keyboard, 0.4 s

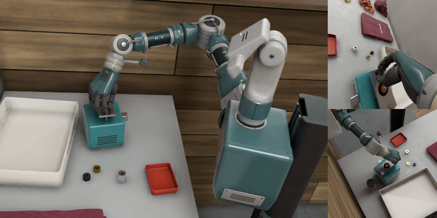R -115 782 1032, 0 100 -2, -46 -2 -89, 19, tips 15 25 124, 24 58 126, 6 60 125, -9 40 65, -21 39 59. Base. Camera 953, 6 59 80, 99 -11 0

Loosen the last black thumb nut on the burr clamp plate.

> d2 f1 w1 q38 x16 thumb -1 -1 0 index 0 -2 -1 middle 1 -1 -1 ring -1 0 -2 little 0 0 -1
